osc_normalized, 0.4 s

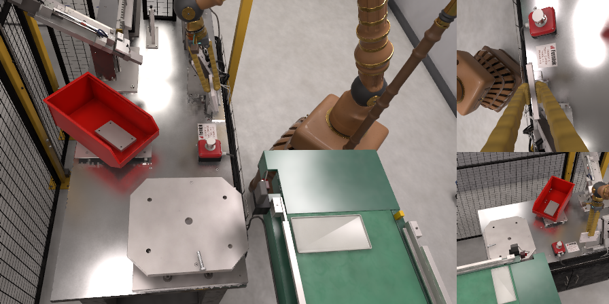R 482 510 170, -30 -14 -94, 65 69 -31, 11. Camera -67 1309 1120, 26 -52 -81, -77 -62 14

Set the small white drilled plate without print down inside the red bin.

[0.116, 0.179, 0.148, 0.413, -0.107, -0.111, 0.90]
